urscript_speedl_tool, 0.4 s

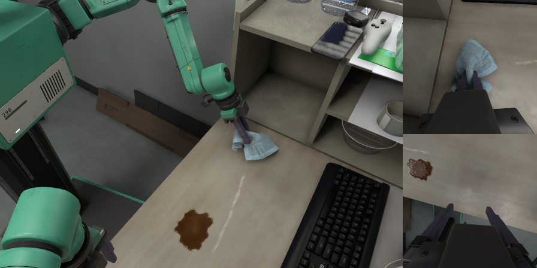R -177 555 155, 0 100 0, -37 0 -93, 80. L 147 713 618, 45 88 -17, -36 1 -93, 12. Camera 739, 0 75 66, 100 0 0

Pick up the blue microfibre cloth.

speedl(in_tool([0.000, 0.000, 0.000, 0.00, 0.00, 0.00]), a=5) # right
rq_move(0) # right
speedl(in_tool([0.002, -0.001, -0.007, -0.02, -0.01, -0.01]), a=5) # left
rq_move(237) # left
